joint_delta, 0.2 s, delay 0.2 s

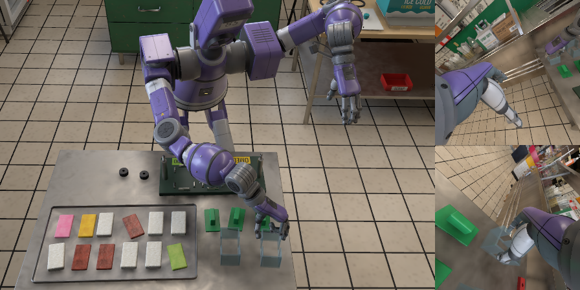R joints 112 7 -63 47 73 -59 -44, 726 24 880, 33 -11 -94, 32 95 0, 39, tips 15 9 125, 15 82 125, 6 43 74, -10 40 65. L joints 20 123 39 105 107 -70 35, 500 294 1132, 0 0 -100, -100 0 0, 96, tips 15 12 123, 21 -106 124, 4 -106 125, -13 -107 122. Torso joints 316. Base. Camera 1426 -369 2019, -68 21 -70, 27 96 3

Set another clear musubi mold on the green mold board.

R493500500499497507497482t500507499i501491500m500500499r500500499 B500500500
